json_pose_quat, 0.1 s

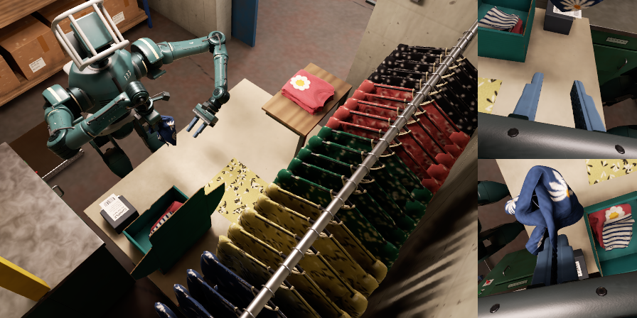R 404 -15 431, 0 13 -99, 100 -1 0, 3. L 397 155 238, 0 -85 -53, -100 1 0, 35. Base. Camera 1195 -381 1501, -37 39 -84, 70 72 3
{"right": {"position": [0.404, -0.015, 0.431], "rotation": [0.048, -0.708, -0.703, -0.045], "gripper": 0.003}, "left": {"position": [0.397, 0.155, 0.238], "rotation": [0.345, 0.616, -0.620, 0.343], "gripper": 0.035}, "base": [0.000, 0.000, 0.000]}

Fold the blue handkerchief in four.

{"right": {"position": [0.403, -0.015, 0.431], "rotation": [0.047, -0.707, -0.704, -0.044], "gripper": 0.005}, "left": {"position": [0.397, 0.156, 0.238], "rotation": [0.345, 0.617, -0.619, 0.343]}, "base": [-0.002, 0.031, 0.019]}
